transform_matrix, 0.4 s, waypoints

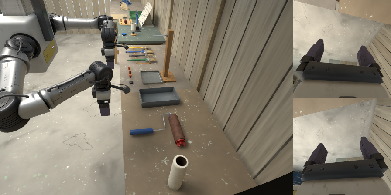R 422 -440 231, 0 0 -100, 0 -100 0, 94. L 443 -71 254, 0 0 -100, 0 -100 0, 94. Base. Camera 497 -1044 753, 14 77 -62, 99 -15 4
right matrix: 1.000 0.001 0.000 0.422 0.001 -1.000 0.001 -0.440 0.000 -0.001 -1.000 0.231; gripper: 0.094
left matrix: 1.000 0.002 0.000 0.443 0.002 -1.000 0.003 -0.071 0.000 -0.003 -1.000 0.254; gripper: 0.094
base: 0.000 0.000 0.000

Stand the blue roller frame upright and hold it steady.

right matrix: 1.000 0.001 0.000 0.422 0.001 -1.000 -0.001 -0.444 0.000 0.001 -1.000 0.233
left matrix: 1.000 0.001 0.000 0.443 0.001 -1.000 0.001 -0.075 0.000 -0.001 -1.000 0.255
base: -0.001 -0.095 0.000
